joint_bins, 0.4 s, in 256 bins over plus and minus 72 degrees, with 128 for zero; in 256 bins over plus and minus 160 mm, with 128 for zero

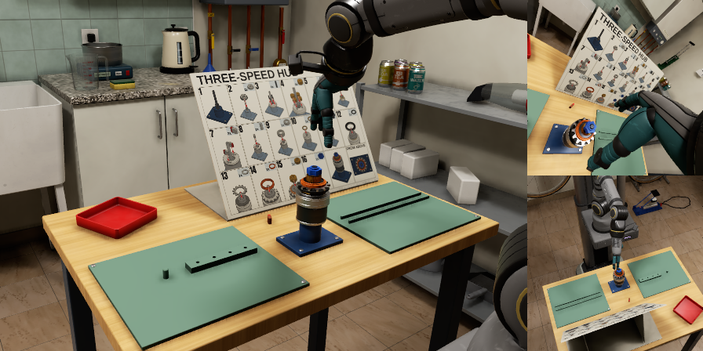R joints -27 -6 -29 109 -28 46 43, 475 -65 203, 0 0 -100, 86 -52 1, 81, tips 12 -11 103, 20 89 104, 6 89 105. Torso joints 532. Base. Camera -108 461 422, 76 -54 -36, -57 -82 3

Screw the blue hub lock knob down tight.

123 121 117 128 150 125 80 255 128 128 128 128 128 128 128 128 128 128 128 128 128
